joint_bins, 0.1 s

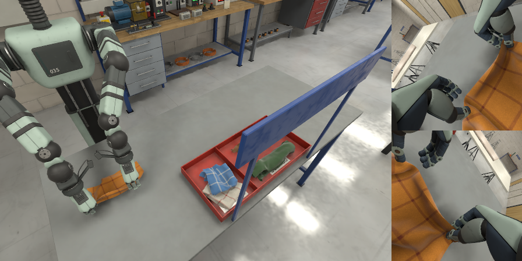R joints 97 -2 15 59 12 -16 -13, 621 -122 25, -25 -4 -97, 96 15 -25, 0, tips 12 30 106, 18 42 105, 3 43 106, -11 39 102. L joints 93 -4 41 52 36 -8 -25, 621 34 46, -20 1 -98, -97 12 20, 29, tips 13 -18 104, 17 -60 105, 3 -60 105, -10 -61 102. Torso joints 835. Base. Camera 1115 25 770, -58 39 -72, 57 82 -1

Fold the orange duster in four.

128 128 128 128 128 128 128 0 128 128 128 128 128 128 128 128 128 128 128 128 132 134 133 141 133 142 135 93 128 128 128 128 128 128 128 128 128 128 128 128 129 128 128 128
